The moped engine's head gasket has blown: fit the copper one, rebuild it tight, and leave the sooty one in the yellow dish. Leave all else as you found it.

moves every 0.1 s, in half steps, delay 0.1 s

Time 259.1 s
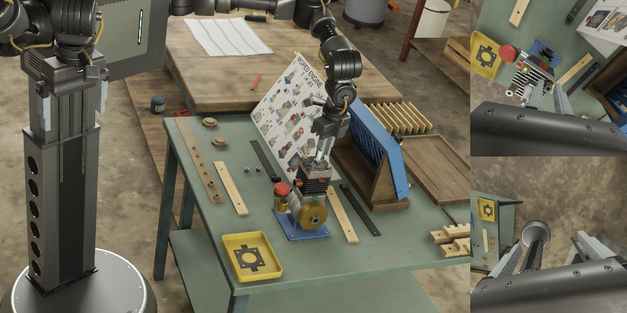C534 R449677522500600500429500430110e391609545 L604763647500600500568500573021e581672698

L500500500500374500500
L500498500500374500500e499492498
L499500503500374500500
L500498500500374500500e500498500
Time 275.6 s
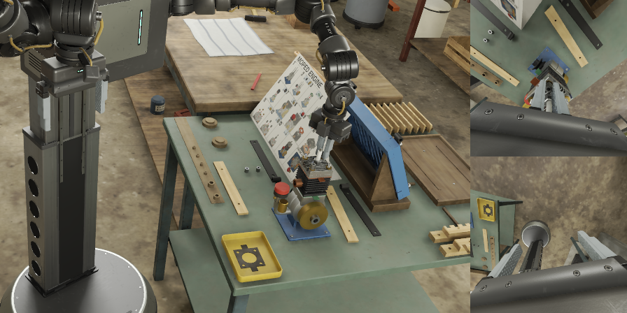C534 R449677522500600500429500430110e391610545 L604764647500600500572500431020e580667696

L500498500500492500500
L500498500500452500500
L500500500500406500500
L498502501500380500500
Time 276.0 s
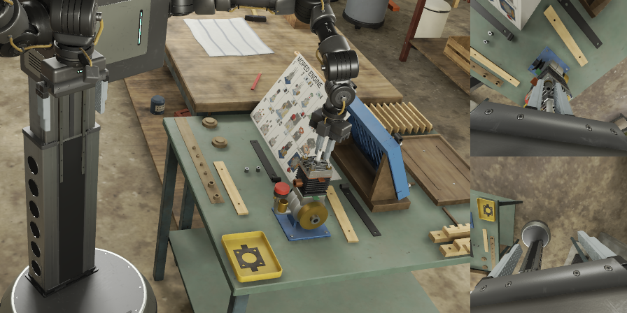C534 R449677522500600500429500430110e391610545 L604763646500600500578500437021e580667696

L500500500500374500500
L500500500500374500500
L500500500500374500500e502514508
L498500501500374500500e500500504
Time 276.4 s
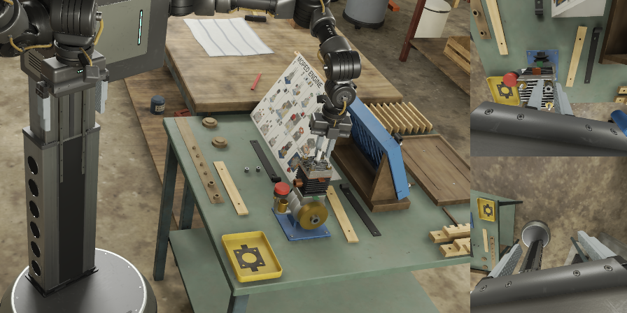C534 R449677522500600500429500430110e391610545 L604764646500600500599500517021e581672698

L500498500500374500500
L500498500500374500500e500498500
L500500500500372500500
L500500500500374500500e500498500
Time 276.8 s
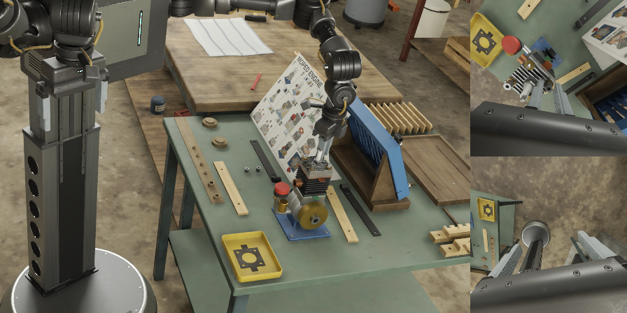C534 R449677522500600500429500430110e391610545 L604763646500600500551500586021e581673698

L500502500500374500500e500502500
L500498500500374500500e499496498
L498500501500374500500e499496498
L500500500500374500500
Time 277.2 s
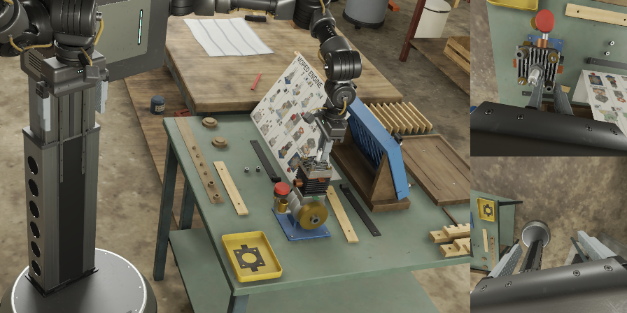C534 R449677522500600500429500430110e391610545 L604764646500600500467500594021e581673698

L500500500500374500500e500498500
L500500500501372502500
L500498500501374502500e499494494
L498500501500374500500
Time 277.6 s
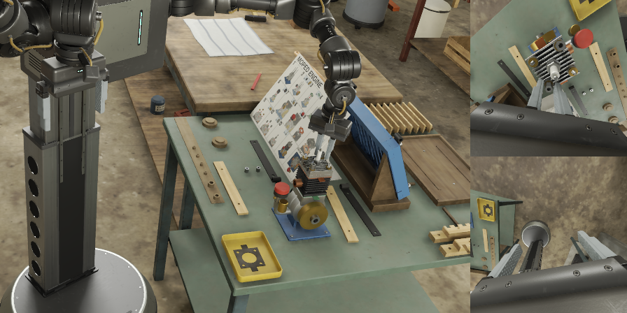C534 R449677522500600500429500430110e391610545 L604764646500600500406500535021e581673698

L500498500500374500500e499494498
L498500501500374500500
L500500500500374500500e500502500
L500500500500374500500e500496500
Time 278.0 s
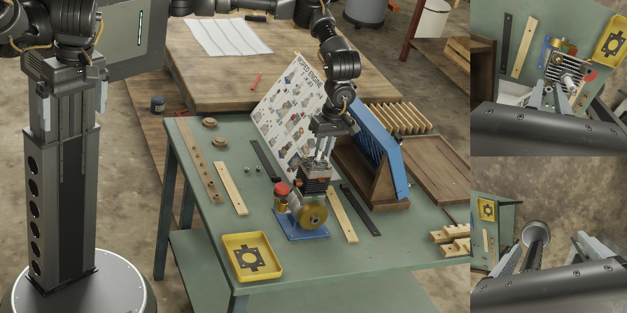C534 R449677522500600500429500430110e391610545 L604763646500600500413500451021e581672698

L500500500500382500479
L500500500500422500500
L500500500500466500500
L500500500
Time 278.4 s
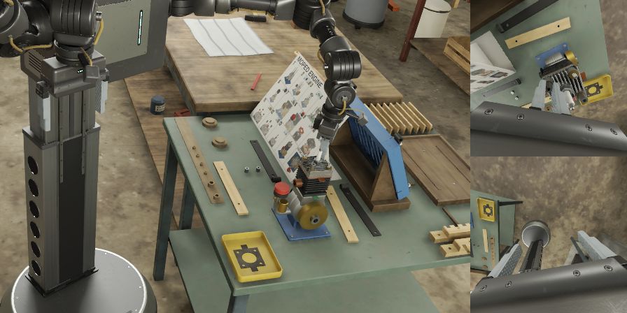C534 R449677522500600500429500430110e391610545 L604764646500600500470500405012e581673698

L500500500500508500500
L500500500500550500500
L500500500500596500500e498482492
L500500500500624500500
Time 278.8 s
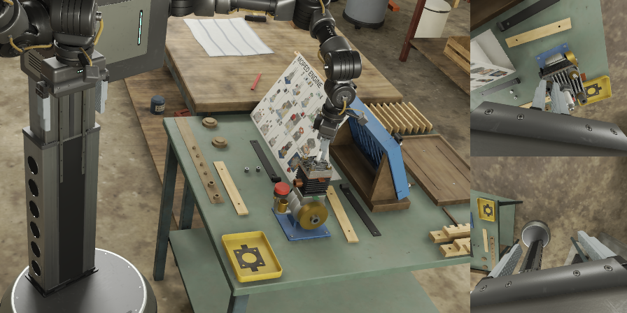C534 R449677522500600500429500430110e391610545 L604764646500600500462500407012e581673698

L500500500500628500500
L500500500500628500500
L500500500500628500500e497478490
L500500500500630500500e498486492
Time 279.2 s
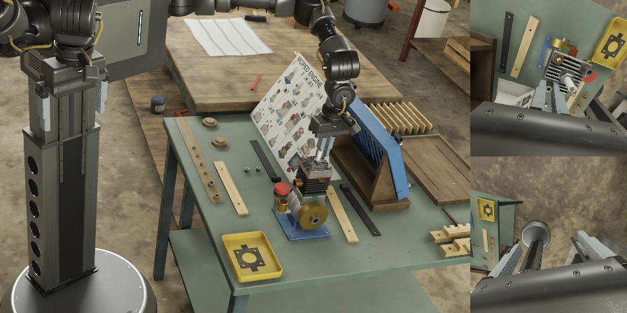C534 R449677522500600500429500430110e391610545 L604764646500600500405500468012e580669697

L500500500500630500500
L500500500500628500500e501506502
L500500500500630500500
L500500500500630500500e501506502
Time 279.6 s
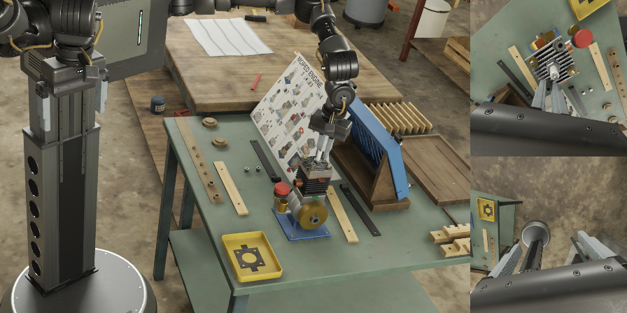C534 R449677522500600500429500430110e391610545 L604764646500600500416500555012e580667696

L500500500500632500500
L500500500500630500500e500500500
L500500500500628500500
L500500500500630500500e500500500
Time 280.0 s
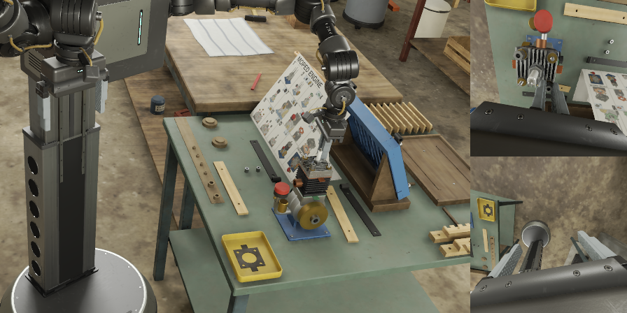C534 R449677522500600500429500430110e391610545 L604764646500600500490500600012e580668696

L500500500500630500500
L500500500500630500500e501504502
L500500500500630500500
L500500500500628500500e501506502
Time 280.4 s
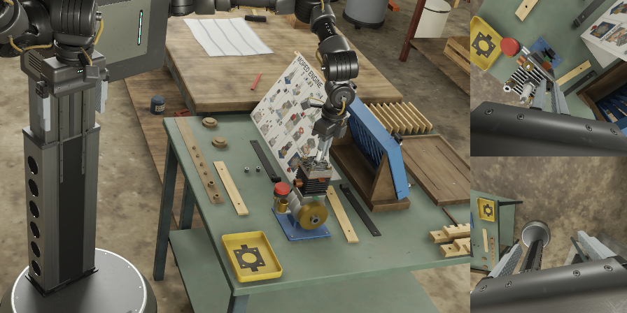C534 R449677522500600500429500430110e391610545 L604764647500600500572500570012e580667696

L500500500500628500500
L500500500498622501500e500502500
L500500500500612500500
L500500500500592500500
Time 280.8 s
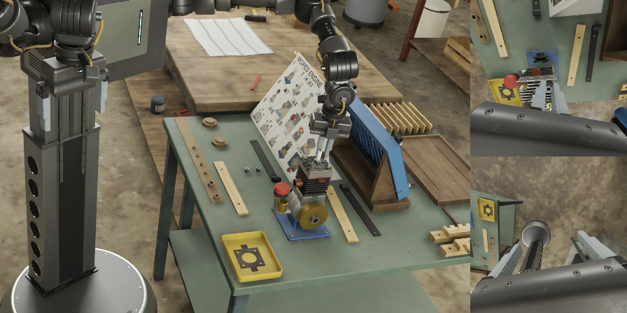C534 R449677522500600500429500430110e391610545 L604764647500600500600500491012e580667696

L500500500500572500500e500500500
L500500500500542500500
L500500500500520500500
hold
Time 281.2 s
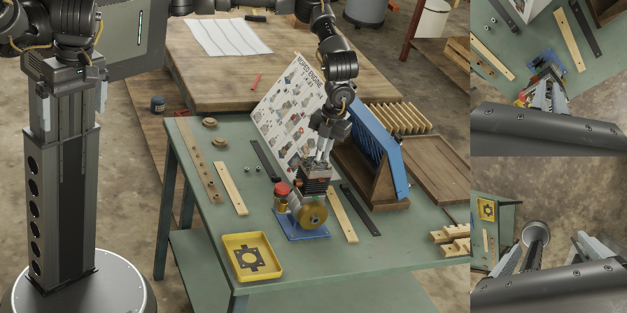C534 R449677522500600500429500430110e391610545 L604764647500600500584500446013e580667696

hold
L500500500500502500510
L500500500500502500508
hold
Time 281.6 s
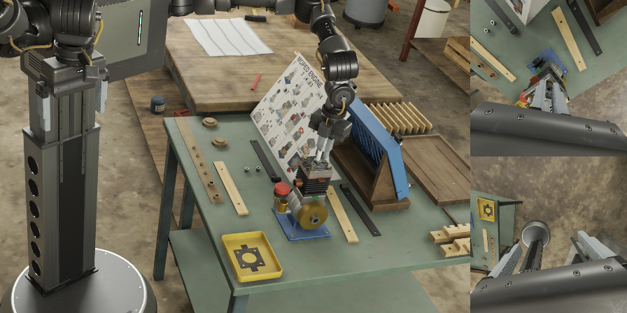C534 R449677522500600500429500430110e391610545 L604764647500600500583500444014e580667696

hold
hold
hold
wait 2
L500486500
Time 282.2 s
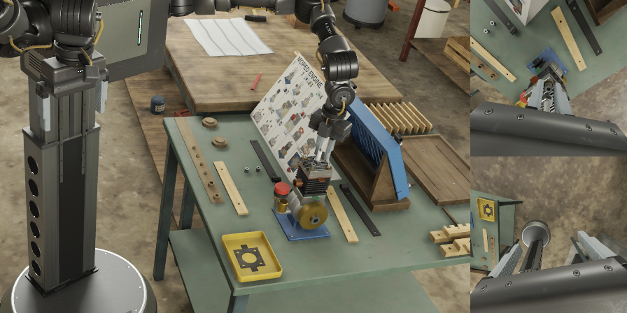C534 R449677522500600500429500430110e391610545 L604764646500600500582500443021e580667696

L498470501500498500505
L492456506500492500500
L484456517500480500500
L470478533500460500500
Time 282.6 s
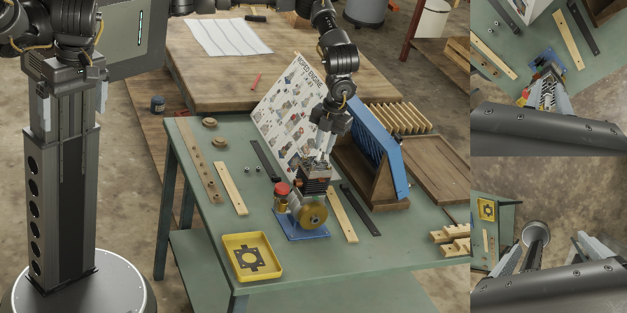C534 R449677522500600500429500430110e391610545 L603758647500600500584500446026e580664698

L456508549500440500500
L443538565500426500500
L439552569500418500500
L435558571501414502500
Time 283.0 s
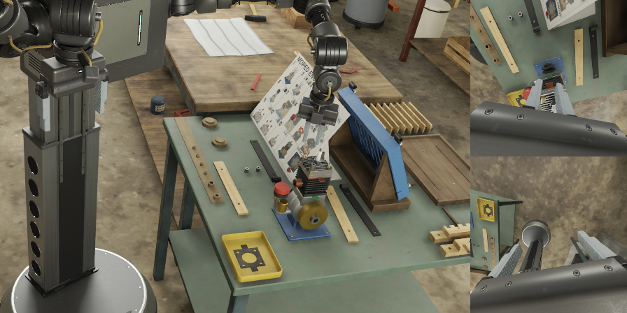C534 R449677522500600500429500430110e391610545 L594760658501600500599499486026e580666709

L434558569498412501500
L434558569498412501500
L434558569500412500500e486532561
L436562568501412502500
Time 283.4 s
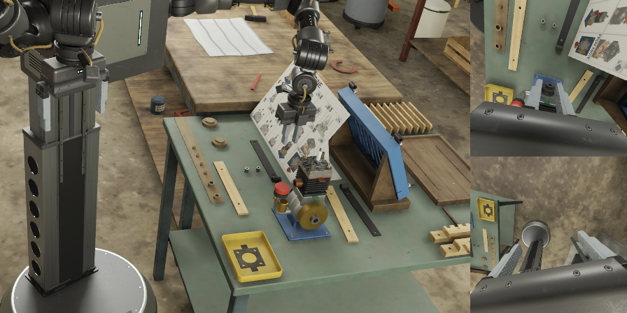C534 R449677522500600500429500430110e391610545 L581772671500600500589500545026e578675724

L441566561500414500500
L446576557500414500500
L452584551500412500500
L456590547498412501500
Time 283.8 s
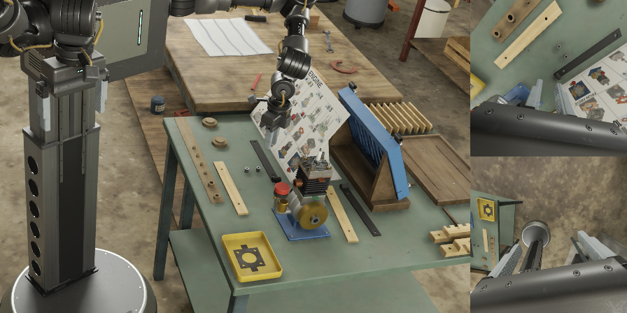C534 R449677522500600500429500430110e391610545 L569786684500600500548500587026e575682734

L458592546498412501500
L461588542500418500500
L465582538500426500500
L473562527500444500500
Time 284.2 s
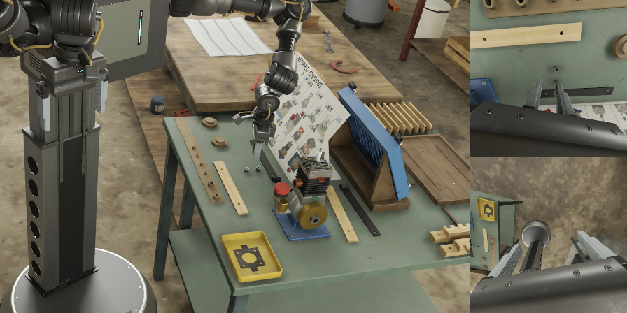C534 R449677522500600500429500430110e391610545 L561804693500600500491500600026e573692737

L482538518500462500500
L491518509500482500500
L497506504500494500500
hold
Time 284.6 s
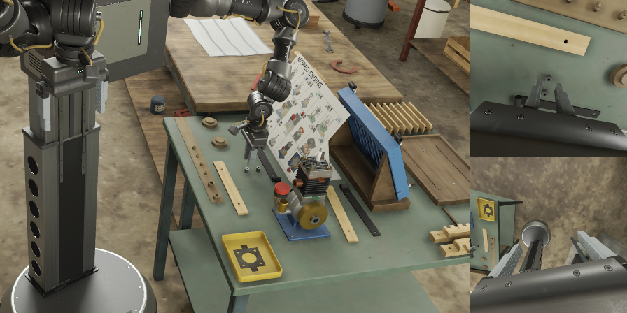C534 R449677522500600500429500430110e391610545 L558812696500600500468500595026e572697737

hold
L500512500
L497526499
L497540499
L499544498
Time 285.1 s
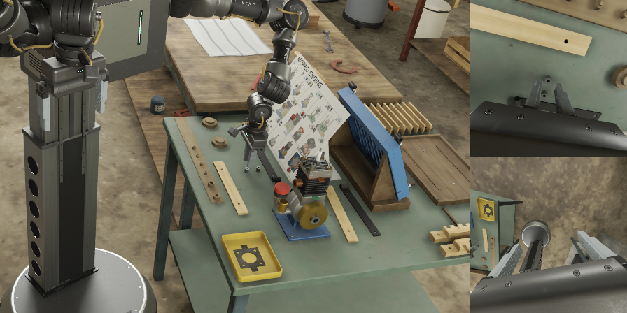C534 R449677522500600500429500430110e391610545 L558814696500600500468500595026e572699736

L500536500
L500522500
L500510500
hold
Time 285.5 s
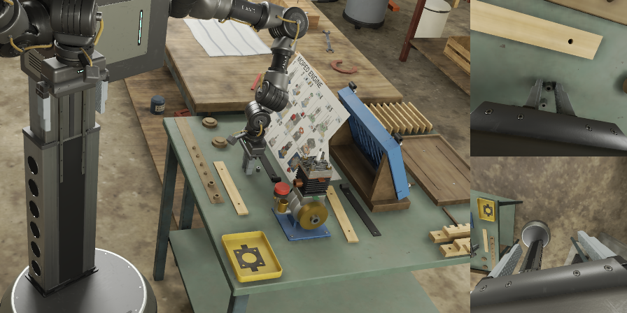C534 R449677522500600500429500430110e391610545 L558821696500600500469500595026e572703733

hold
L500498500500500500474
hold
hold
hold
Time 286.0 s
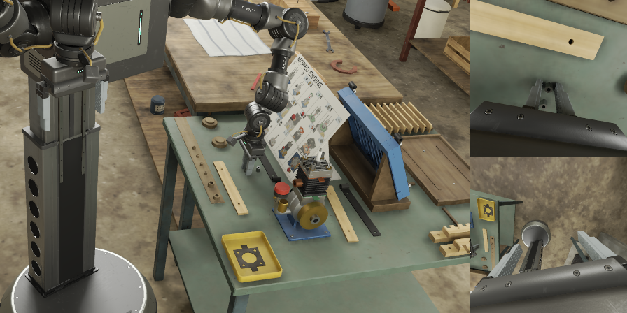C534 R449677522500600500429500430110e391610545 L558822696500600500469500595023e572703733

hold
hold
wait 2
L501490497500494500500
L504478491500486500500
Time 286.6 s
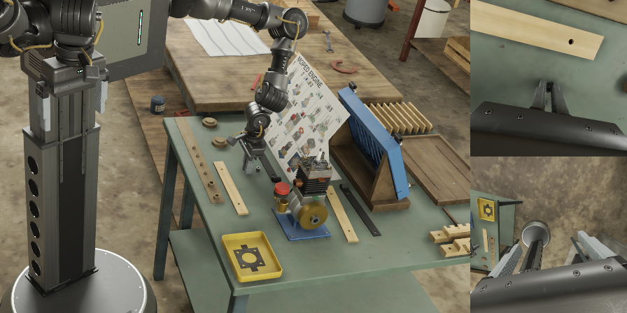C534 R449677522500600500429500430110e391610545 L558822696500600500468500595012e572703733

L512454480500468500500
L520432469500452500500
L526414458500438500500
L530406453500428500500
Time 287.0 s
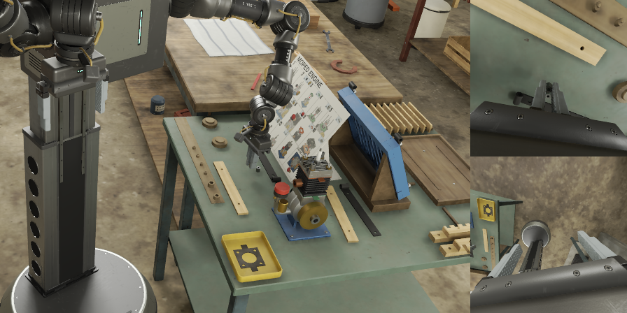C534 R449677522500600500429500430110e391610545 L561811691500600500446500584012e573699735

L531402451500422500500
L531402451501422502500e513456478
L531402451501422502500e515452472
L532402448503424501500e515458472
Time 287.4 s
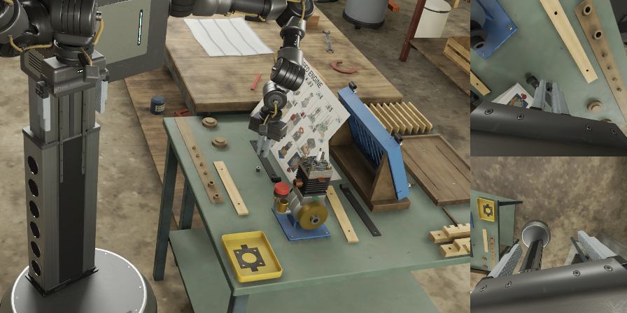C534 R449677522500600500429500430110e391610545 L567791682500600499411500545012e575691734

L532404448502422499500e513460473
L534406447500422500500e513458464
Re499500498 L535416442500422500500e514446453
L542424432500422500500e514438435
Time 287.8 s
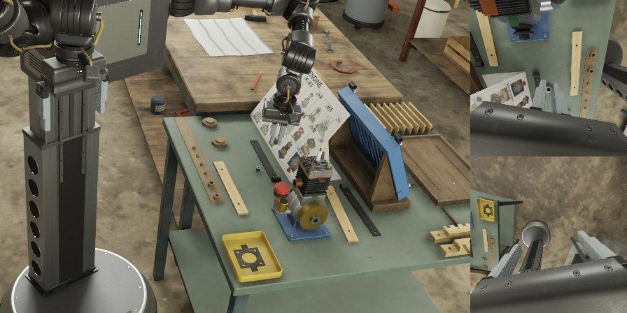C534 R449677522500600500429500430110e391610545 L575770670500600500401500486012e578679726

L548438422500422500500e514442426
L553446415500422500500e510446419
L553456415500422500500e507458416
L552462417500424500500e503464418
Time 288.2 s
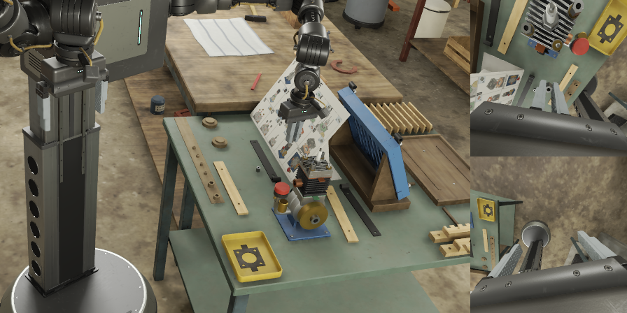C534 R449677522500600500429500430110e391610545 L583760656500600500418500443012e580671714

L544480433500432500500e500474424
L531498451500446500500e499488445
L518512473499464498500
L506516490499480498500
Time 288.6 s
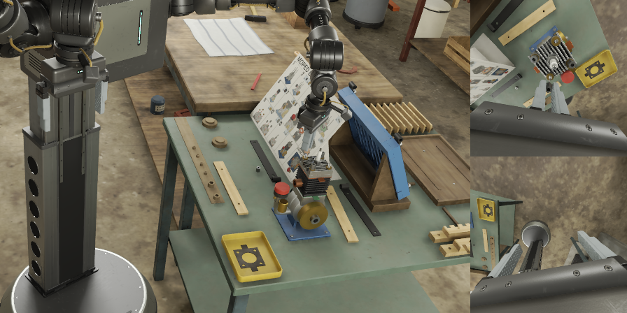C534 R449677521500600500429500430110e391610545 L591757643500600500450500413012e580665699

L502512499
hold
hold
L498500501
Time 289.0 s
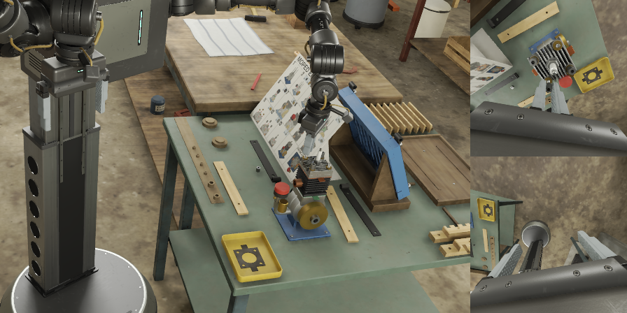C534 R449677522500600500429500430110e391610545 L592759642500600500455500411012e580667697

hold
L500502500
L500506500
L500512500
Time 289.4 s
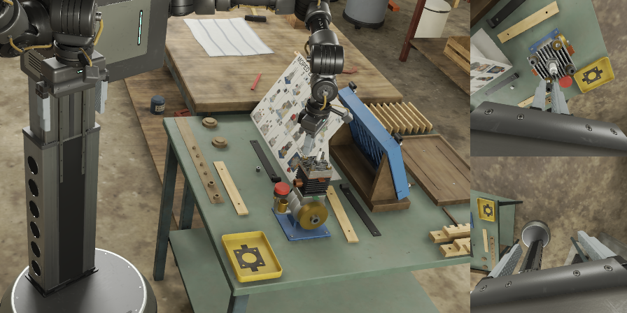C534 R449677522500600500429500430110e391610545 L592759642500600500455500411012e580667697

L500516500
L502516499
L502512499
L500508500
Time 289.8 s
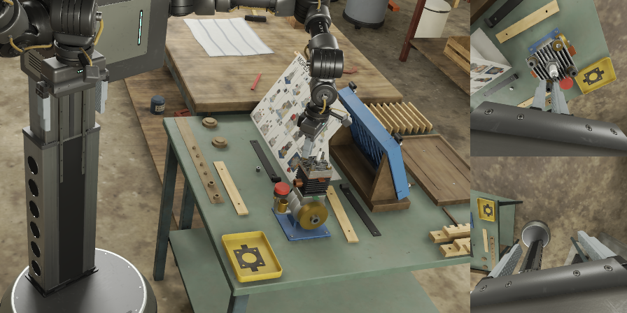C534 R449677522500600500429500430110e391610545 L592762642500600500455500411012e580668697

hold
hold
hold
L500502500500548500500
L500502500500596500500
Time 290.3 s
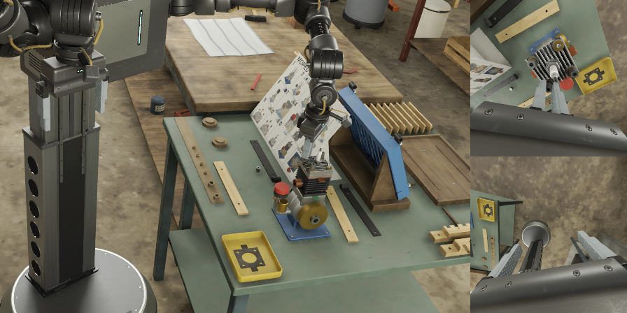C534 R449677522500600500429500430110e391610545 L592763642500600500455500411012e580669697

L500502500500624500500e497482490
L500502500500626500500
L500502500500626500500
L500502500500626500500e500500500
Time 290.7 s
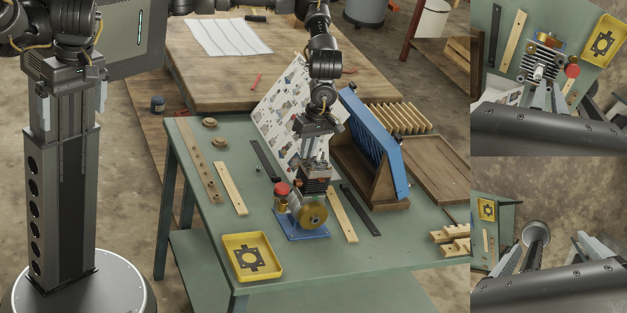C534 R448677522500600500429500430110e391610545 L592763642500600500406500465012e580666696

L501502502500626500500
L503502501500626500500
L503502501500626500500e500500500
L503502501500626500500
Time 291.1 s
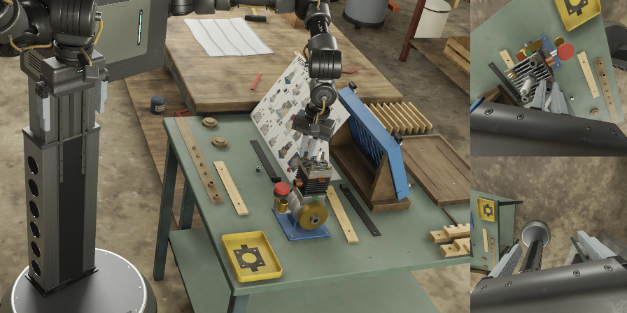C534 R448677522500600500429500430110e391610545 L591763642500600500413500549012e580665695

L503502501500626500500e501504502
L503502501500626500500
L504502498500628500500e501504502
L504502498499628498500
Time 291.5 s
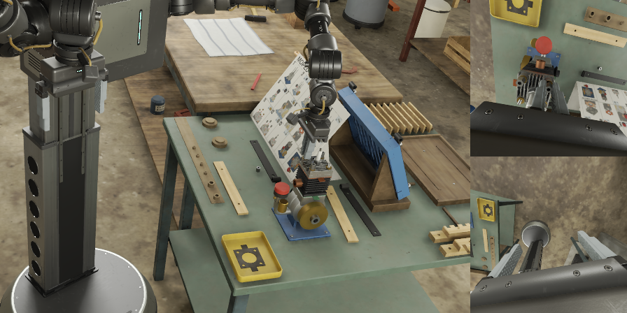C534 R448677522500600500429500430110e391610545 L591763642500600500481500598012e580665695

L504502498500624500500
L504502498500626500500e500500500
L504502498498626501500
L504502498498626501500e501506502
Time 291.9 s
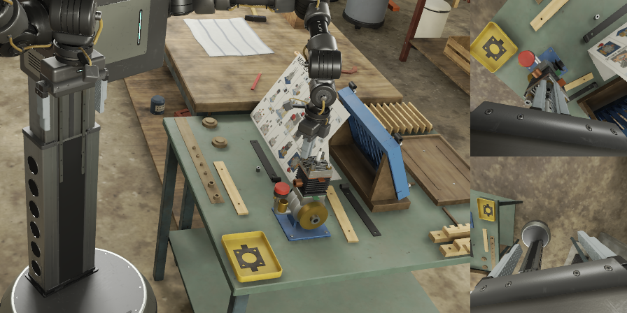C534 R448677522500600500429500430110e391610545 L591763643500600501564500577012e580665695

L504502498498626501500
L503502496498626501500e500500500
L503502496498626501500e501504502
L501502497498626501500
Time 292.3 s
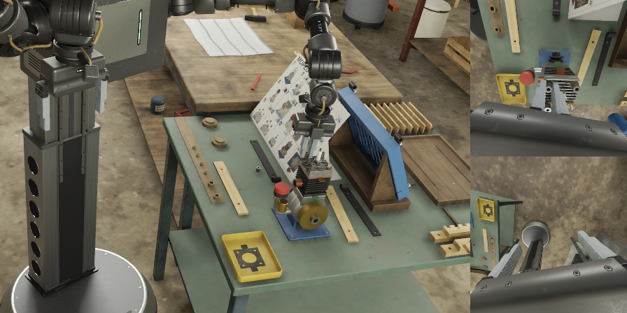C534 R448677522500600500429500430110e391610545 L592763643500600500600500501012e580665695

L501502497498628501500e501506502
L501502497500620500510
L501502497500580500509
hold
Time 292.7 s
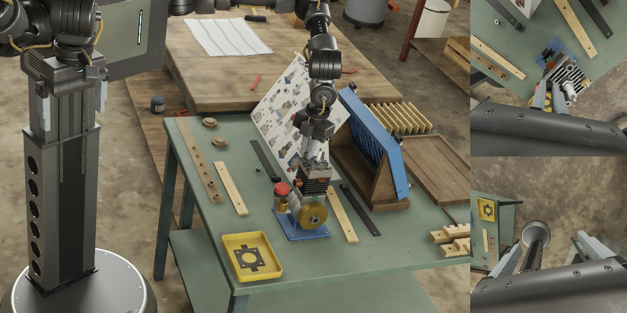C534 R449677522500600500429500430110e391610545 L592763643500600500566500425012e580665695

hold
L498500501498492501500
L498500501498452501500
L498500501500406500500
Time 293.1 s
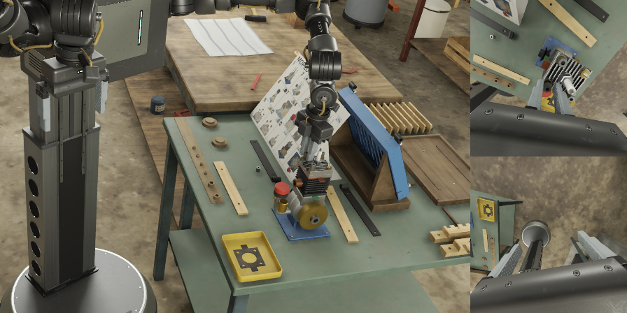C534 R449677522500600500429500430110e391610545 L592763642500600500558500419021e580666695

L500500500500380500500
L500500500500372500500
L500500500500372500500
L500498500500374500500
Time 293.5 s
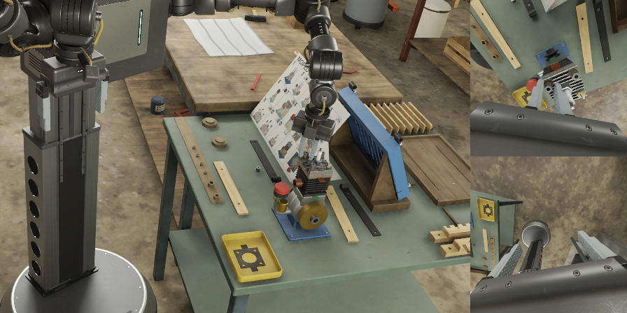C534 R449677522500600500429500430110e391610545 L592763642500600500597500476021e580669697

L500498500500374500500
L498500501500374500500e500502500
L500500500500374500500e499490498
L500498500500374500500
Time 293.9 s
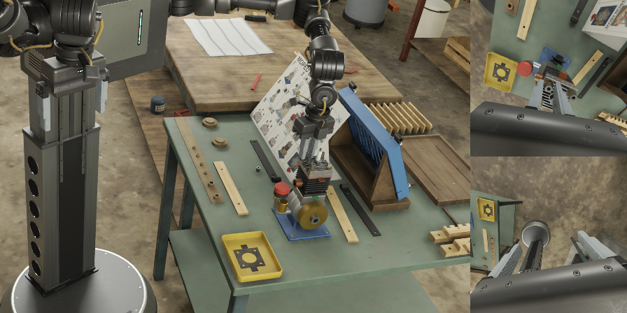C534 R449677522500600500429500430110e391610545 L592763642500600500574500567021e581671697

L500498500500374500500e500500500
L498500501500374500500e500500500
L500500500500374500500
L498500501500374500500e500498500
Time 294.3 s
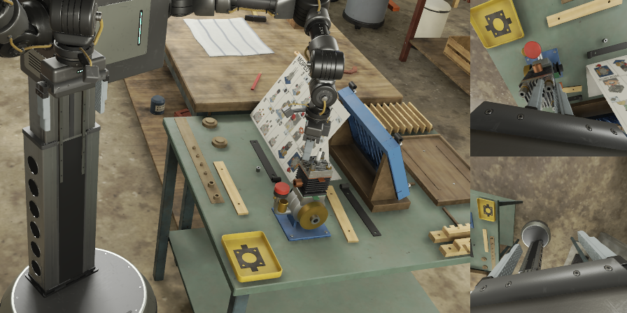C534 R449677522500600500429500430110e391610545 L592763642500600500507500600021e581671697

L500500500500374500500
L500498500500374500500e500498500
L500500500500372500500e500496500
L500498500500372500500
